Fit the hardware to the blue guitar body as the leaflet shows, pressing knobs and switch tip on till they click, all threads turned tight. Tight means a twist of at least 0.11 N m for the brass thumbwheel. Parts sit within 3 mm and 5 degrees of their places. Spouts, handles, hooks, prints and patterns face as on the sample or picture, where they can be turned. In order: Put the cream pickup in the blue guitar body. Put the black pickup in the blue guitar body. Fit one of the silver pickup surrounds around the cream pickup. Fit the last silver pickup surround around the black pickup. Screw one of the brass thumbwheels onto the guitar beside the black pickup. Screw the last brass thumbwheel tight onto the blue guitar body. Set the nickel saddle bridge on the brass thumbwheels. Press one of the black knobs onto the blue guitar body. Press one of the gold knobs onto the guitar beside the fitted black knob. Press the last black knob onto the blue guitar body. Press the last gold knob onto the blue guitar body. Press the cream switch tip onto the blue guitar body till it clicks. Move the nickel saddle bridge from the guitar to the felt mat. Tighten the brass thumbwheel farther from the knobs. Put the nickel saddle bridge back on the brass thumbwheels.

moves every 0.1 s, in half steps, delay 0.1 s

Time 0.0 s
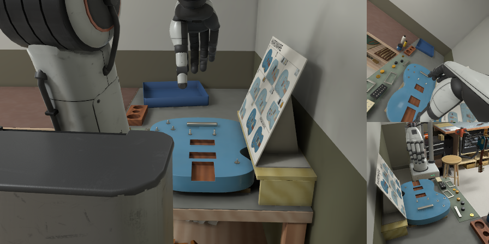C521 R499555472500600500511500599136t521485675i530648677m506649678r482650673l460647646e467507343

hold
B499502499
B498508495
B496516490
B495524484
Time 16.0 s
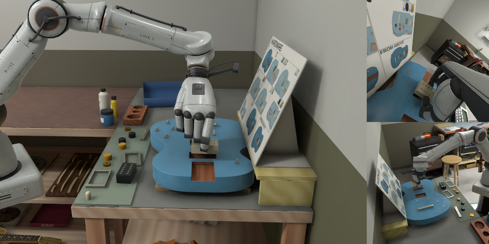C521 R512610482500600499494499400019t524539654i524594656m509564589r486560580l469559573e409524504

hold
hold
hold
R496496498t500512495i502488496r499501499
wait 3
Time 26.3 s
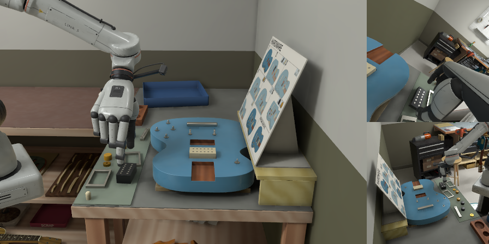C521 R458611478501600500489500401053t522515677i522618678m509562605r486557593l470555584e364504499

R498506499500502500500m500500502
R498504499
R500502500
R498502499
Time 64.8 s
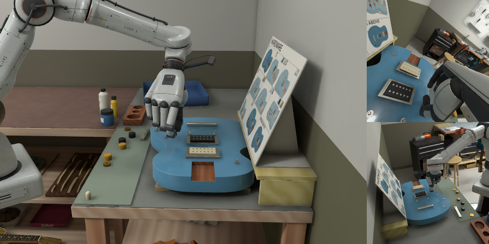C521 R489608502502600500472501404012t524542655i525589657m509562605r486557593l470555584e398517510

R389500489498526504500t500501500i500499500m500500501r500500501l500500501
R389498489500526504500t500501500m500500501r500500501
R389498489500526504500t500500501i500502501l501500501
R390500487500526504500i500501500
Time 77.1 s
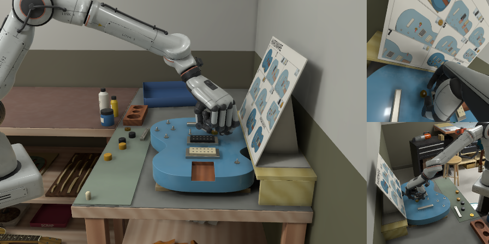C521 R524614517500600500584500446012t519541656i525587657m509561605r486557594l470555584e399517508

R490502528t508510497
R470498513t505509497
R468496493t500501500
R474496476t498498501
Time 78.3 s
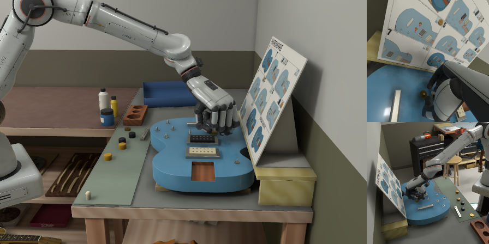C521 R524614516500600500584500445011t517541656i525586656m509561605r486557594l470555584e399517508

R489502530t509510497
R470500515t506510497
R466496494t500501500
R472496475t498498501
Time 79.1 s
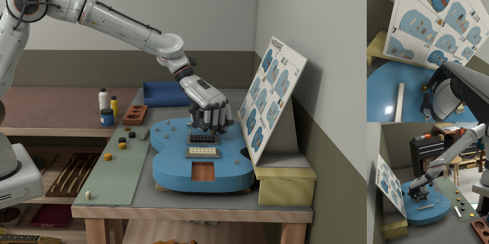C521 R519614517501600500584499445007t525547655i525588657m509561605r486557594l470555584e394514508

R529498508i500499500
R520498528i500501501
R524498536
R516500533t508507498
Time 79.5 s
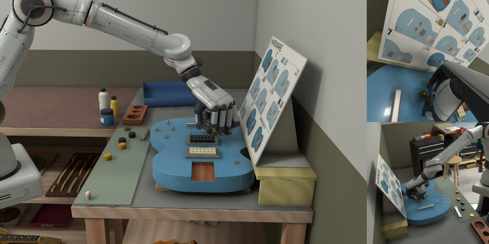C521 R524614517500600500584500446011t518541656i525586657m509561605r486557594l470555584e399517508

R490502528t508510498
R470500515t505509497
R466496494t500501500
R472496475t498498500
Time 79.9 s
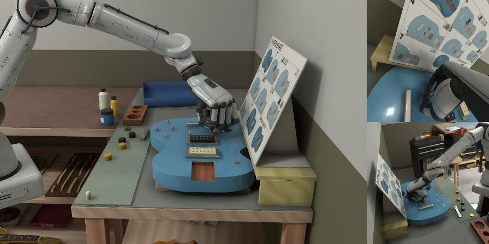C521 R524615523501600500584499445004t527549654i525587657m509561605r486557594l470555584e399517510

R469500465i500496498
R481502468t498499500i500494497
R513504469t499499500i500494497
R534500482i500497499
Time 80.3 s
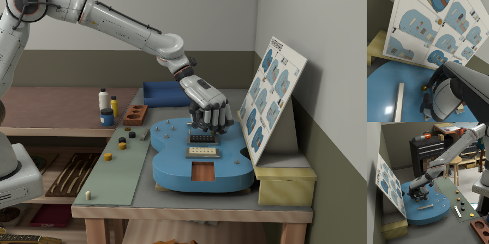C521 R519614517501600500584499445006t525547654i525588657m509561605r486557594l470555584e394514508

R527498507i500500501
R519498528i500501501
R524498536t505503500
R517500536t508507499
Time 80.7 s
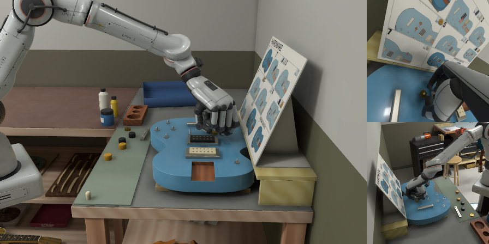C521 R524614517500600500584500446012t518541656i525587657m509561605r486557594l470555584e399517508

R491502531t508510498
R470500515t506510497
R466496492t500501500
R472496473t498498500
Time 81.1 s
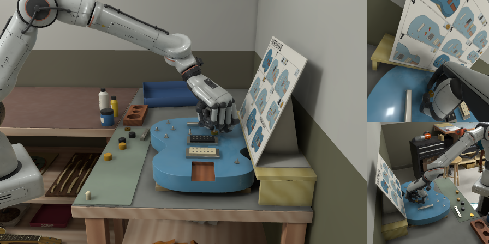C521 R524615523501600500584499445004t527549654i525587657m509561605r486557594l470555584e399517510

R469500465i500495498
R479502467t498498500
R512502468i500494498
R534498482i500498499
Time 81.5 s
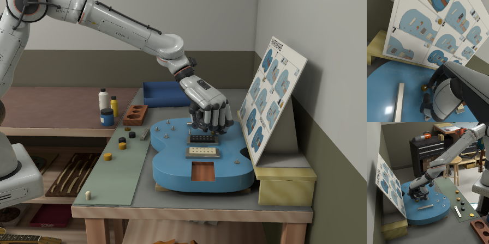C521 R519614517501600500584499445006t525547654i525588657m509561605r486557594l470555584e394514507

R529498508
R520498528i500501500
R524500536t506503500
R515502535t509507499
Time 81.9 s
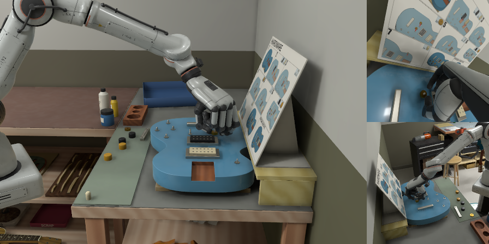C521 R524614517500600500584500445012t517541656i525587656m509561605r486557594l470555584e399517508

R489502530t509510498
R470500515t505509497
R468496493t500501499
R474496474t497498500
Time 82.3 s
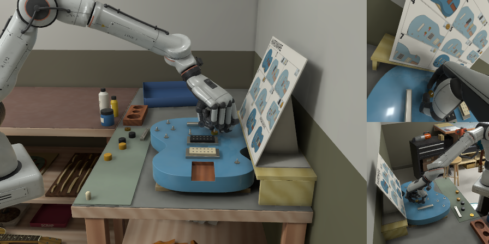C521 R523615523501600500584499445004t527549654i525587657m509561605r486557594l470555584e399517510

R469500465i500495499
R479502467i500495499
R512502468i500494498
R534498482i500497499
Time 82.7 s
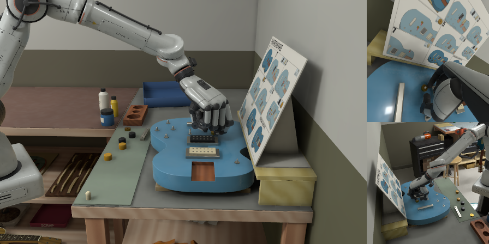C521 R519615517501600500584499445006t525547654i525588657m509561605r486557594l470555584e394514508

R528498510i500500499
R515498522i500501500
R507500518t506503500
R505500509t508506499
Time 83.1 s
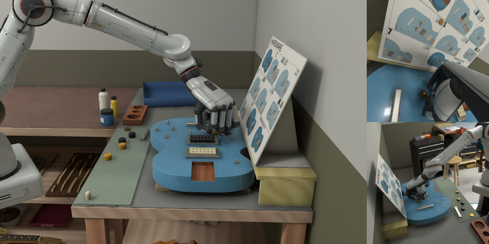C521 R524614516500600500584500446011t518542655i525587656m509561605r486557594l470555584e398517508

Rt507507498
Rt507509498
Rt507510498
Rt507511497
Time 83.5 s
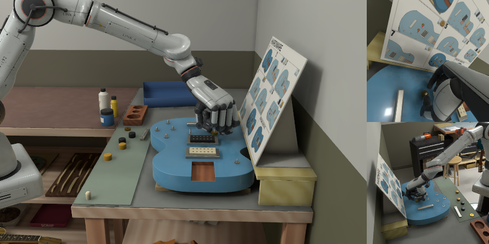C521 R524614517500600500584500446012t522541656i525587656m509561605r486557594l470555584e399517508

Rt506512497
Rt506513496
hold
R505502498t505514495
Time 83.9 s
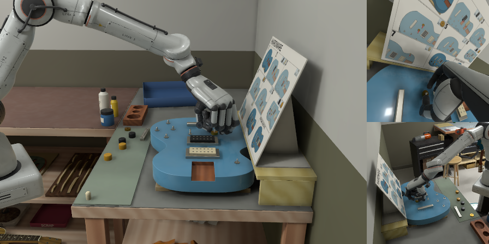C521 R524614518500600500584500446011t525542656i525587656m509561605r486557594l470555584e399517508

Rt503515495
Rt501515495
R500502496500494500500t501516494
R492502494500482500500t500516494
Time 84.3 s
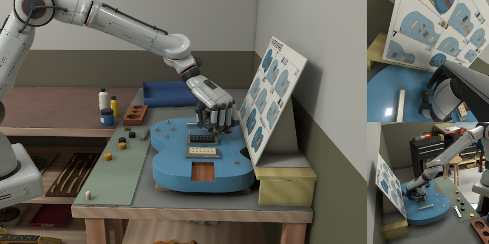C521 R524614518501600500584500446010t527543656i525587656m509561605r486557594l470555584e399517509

R491500496499472497500
R499498502501468498500t498513494
R506498502500472500500t496500499i500495500
Rt498503498i501494498m500500499r500500498l500500499
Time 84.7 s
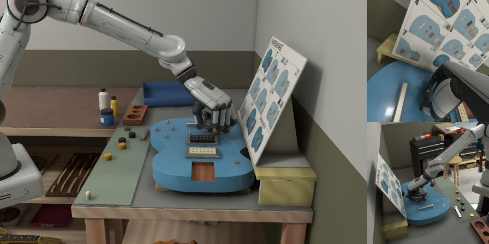C521 R522615519501600500592499462003t527550654i525587656m509562605r486557594l470555584e395515507

R503496497t500510495i502489494m500500496r500500496l501501497
Rt502519491i503485491m500500495r500500496l501501496
Rm500500495r500500496l501501496
Rt502520491i503484491m500500495r500500496l501501496
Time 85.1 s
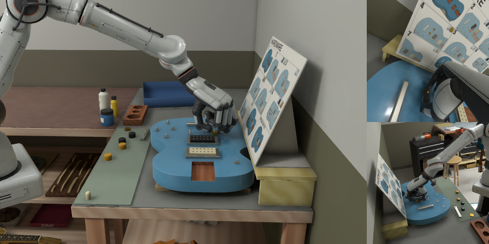C521 R523615519500600500595499467004t526548654i525584656m509562601r486557591l470556582e395515506

Rm500500496r500500496
Rm500500496r500501496l500501497
Rm500500496r500501496l500501497
R500498500500506500500i503484491m500500496r500501496l500501497
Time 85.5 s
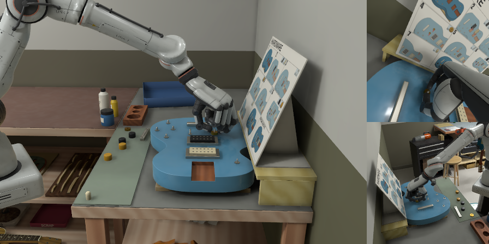C521 R523615519500600500595500467004t526548655i525585656m509562596r486557586l470557577e395515506

R498498499500518500500m500501496r499501496l500501497
R498498499501528498500
R498498499500532500500m500502498r499502498l500501498
R500498500500532500500
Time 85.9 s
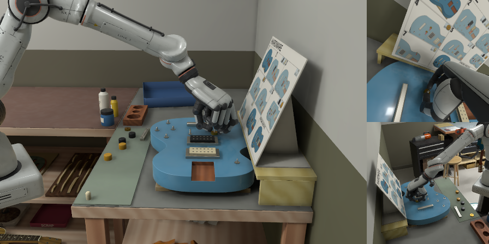C521 R523615519501600500590499456004t526548655i525585657m509562591r486558581l469559573e396515507

R500498500498534499500
R500500500498534499500r500502499
R500500500499532502500
R498500499499532502500
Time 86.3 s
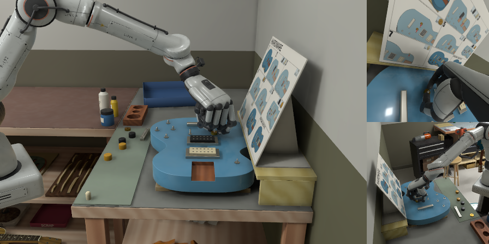C521 R523615519501600500577499436005t526548655i525585657m509564590r486560580l469559572e399518510

R498500499498532499500
R498500499498532499500
R500500500499532502500
R500500500499534502500
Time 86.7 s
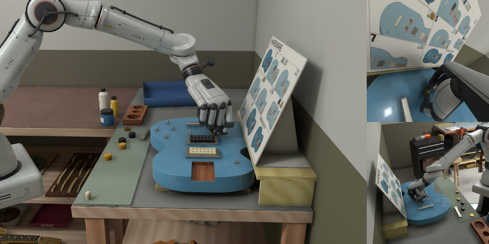C521 R523615519501600500559499419005t526548655i525585657m509564590r486561580l469559572e404522514

R498500499500532500500
R498500499500532500500
R498500499499532502500t503520490i503484491m500500499
R500500500499532502500
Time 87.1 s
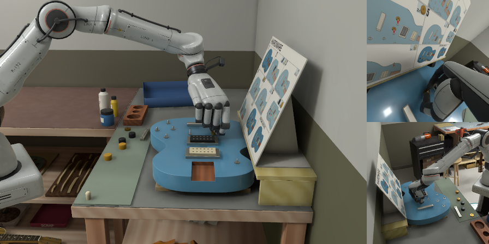C521 R523615519501600500538500407005t526548655i525585657m509564590r486561580l469559572e410527516

R500500500500534500500
R498500499500534500500
R501500498499532502500
R501500498499526502500
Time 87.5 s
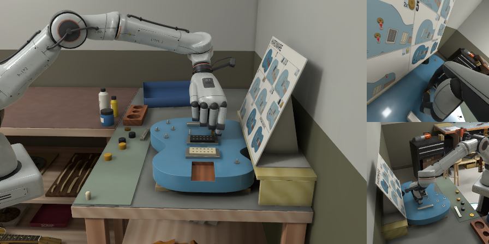C521 R523615520501600500514500401005t526548655i525585657m509564589r486561580l469559572e416534519

hold
hold
hold
R499502497t502511495i501491495
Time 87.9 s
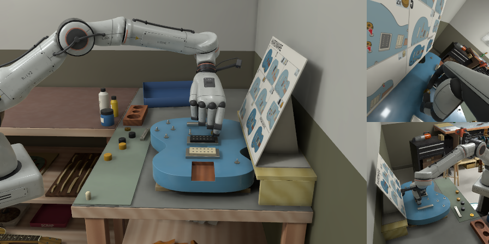C521 R523615520500600499503499400005t526548655i525585657m509564589r486561580l469559572e420539520

Rt500501500i500499500
R499502497500502500500t500499500i500501500
Rt500498500i500502500
Rt500498500
R498500499
R498488499i499502500
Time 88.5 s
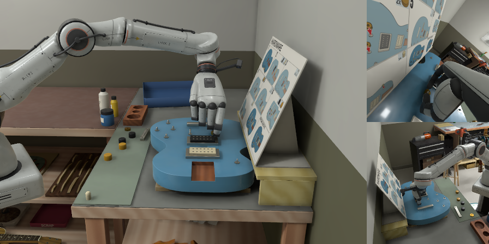C521 R523615519500600499502499400007t525546655i525586657m509564589r486561580l469559572e420539520

R496476500500498500500t500497500i499503500
R483466508501492498500t500498500m500499505r500498503l501498503
R467468521500484500500i500501500m500499508r500496505l500498505
R443476536500474500500t499500500m500499508r500497509l501496505
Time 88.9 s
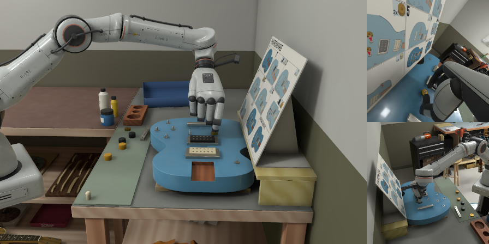C521 R521610521501600499506499400010t525544655i525589657m509563592r486560581l469558574e418537520

R422490549500468500500m500500509r500500506l501498506
R408496556501466498500m500500508r500500504l501500505
R406498557500466500500m500500503r500500503l501500505
R405498559500466500500m500500503r500500503
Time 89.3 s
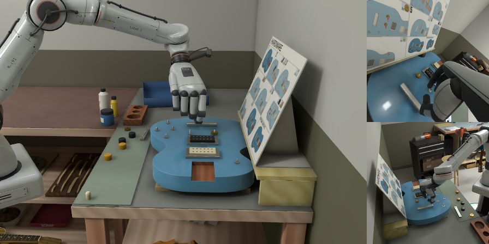C521 R504608531501600500530499404010t524544655i525589657m509562603r486558589l470556581e401521519

R407498558500466500500r500500503l500500502
R407498558501466503500m500500503r500500503l500500502
R406500557501464503500r500499502
R406498557501464503500
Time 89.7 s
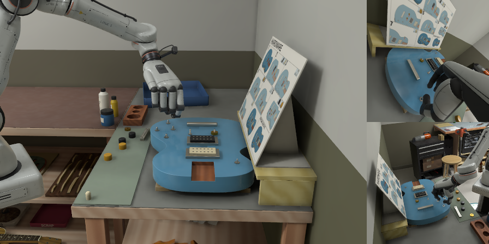C521 R485609545502600499554499416010t524544655i525589657m509562605r486558593l470555584e383511517

R406498557501466503500
R408498556501466503500
R407500558501464503500
R410498557502464501500
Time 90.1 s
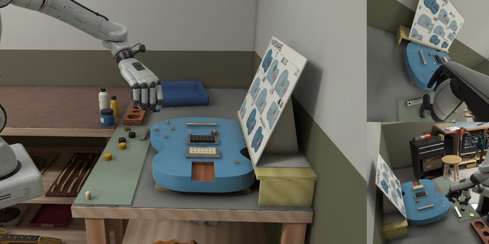C521 R464609557502600499574498433010t524544655i525589657m509562605r486557594l470555585e368505512

R414502554502466501500
R432520541501470503500
R456542527503474503500
R482546512503480503500
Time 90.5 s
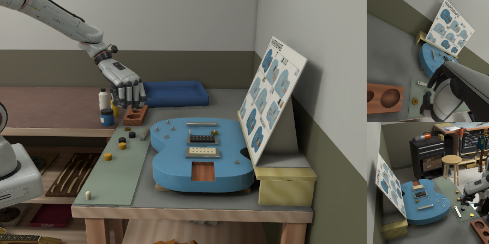C521 R448612568502600499588498453010t524544655i525589657m509562605r486557594l470555585e359503506

R497536503501488503500
R501524498501494503500
R501514498
R502506496
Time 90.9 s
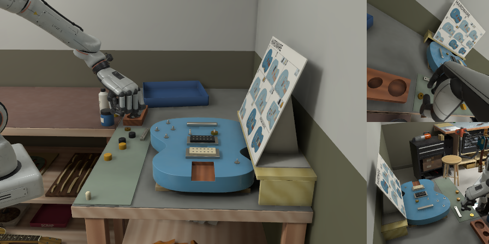C521 R446619569501600500592499461010t524544655i525589657m509562605r486557594l470555585e359504507

R501504498
hold
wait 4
R502500496
hold
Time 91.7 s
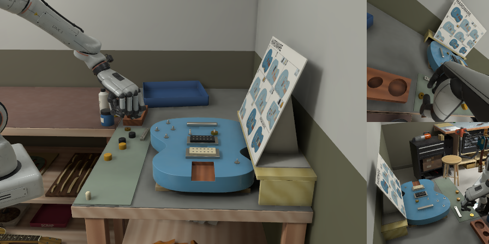C521 R446620569500600500592500461010t524544655i525589657m509562605r486557594l470555585e359504507

hold
R501498498
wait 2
R498510499
R498524499
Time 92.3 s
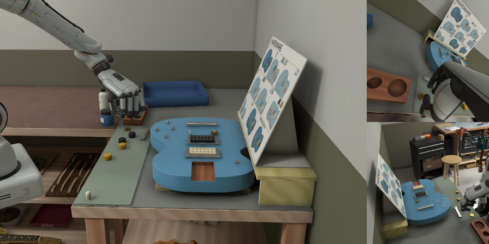C521 R447620569500600500592500461010t524544655i525589657m509562605r486557594l470555585e360504507

R500536500
R500538500501498498500
R501532498
R499522497t500502500i500497500
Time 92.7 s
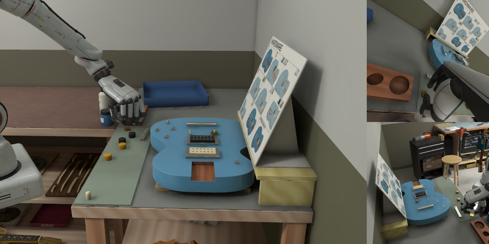C521 R447627569501600500592499461010t524544655i525589657m509562605r486557594l470555585e362504510

R499512497t500505500i501495500
Ri501495500
R500500500i501494500
Rt500498499i500499499
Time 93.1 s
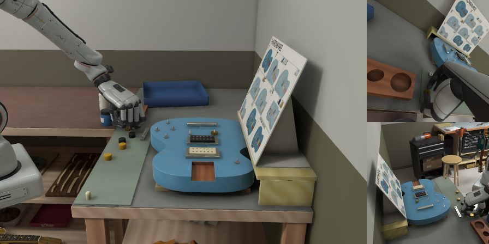C521 R446631569501600500592499462004t524548655i526586657m509562605r486557594l470555585e363505512

Rt500501499i500497498m500500499r500500499l500500499
Rt500504498i500496497m500499495r500500496l501500496
Rt501506498i501495498l501501496
Rm500500495r500500496l501501496
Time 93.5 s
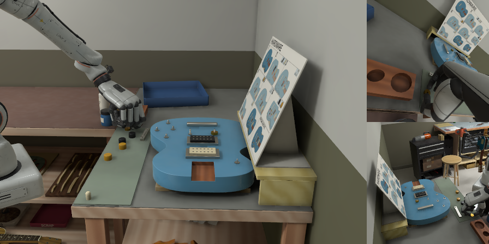C521 R447631569501600500592499462005t524547655i525584657m509562604r486557592l470555583e363505512

Rt501507497i501494497m500500495r500500496l501501496
Rr500500496
R499498497m500500496r500501496l500501497
R499488497m500500496r500501496l500501497
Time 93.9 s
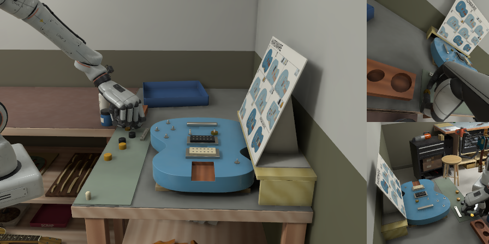C521 R447631569501600500592499462004t525547655i525584657m509561597r486557587l470557578e363505512

R501474498
R501450498t499506497m500500496r499501496l500501497
R501430498
R505414493m500501497r499502498l500501498
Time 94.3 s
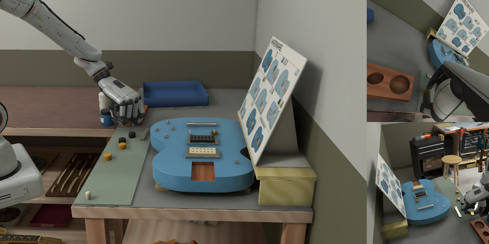C521 R447625569501600501592499462004t525547654i525584657m509562592r486558582l470558575e361504509

R514406487
R535424469m500502499r500502499l500501499
R558450451
R574476438
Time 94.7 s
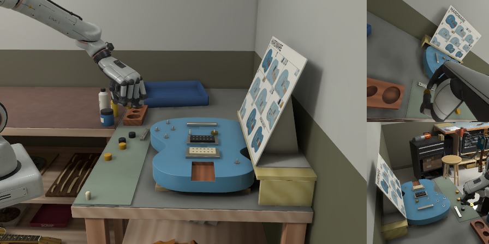C521 R450607566501600501592499462005t525547654i525584657m509563589r486560580l469559573e355503502

R579492432
R579498432
R578500431
R579500432
